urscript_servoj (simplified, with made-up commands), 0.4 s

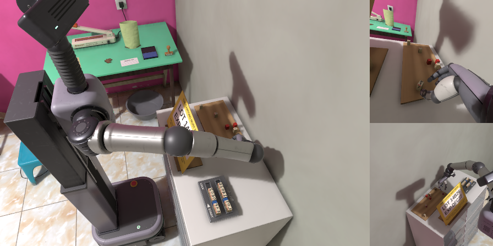R joints 103 26 23 52 19 -65 -68, 565 -143 54, -41 32 -85, 62 79 0, 13, tips 13 21 104, 13 57 105, 5 37 62, -8 34 56. Torso joints 813. Base. Camera 264 -672 899, 14 63 -76, 97 -23 -2
servoj([1.8039, 0.4452, 0.4043, 0.9099, 0.3303, -1.1334, -1.1811])
rq_move(214)
set_thumb([0.013, 0.021, 0.104])
set_index([0.013, 0.057, 0.105])
set_middle([0.005, 0.037, 0.062])
set_ring([-0.008, 0.034, 0.056])
set_torso([0.813])
set_base([0.000, 0.000, 0.0000])

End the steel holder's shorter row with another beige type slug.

servoj([1.8221, 0.4486, 0.4090, 1.0036, 0.3329, -1.0556, -1.1973])
rq_move(213)
set_middle([0.005, 0.037, 0.061])
set_ring([-0.008, 0.034, 0.055])
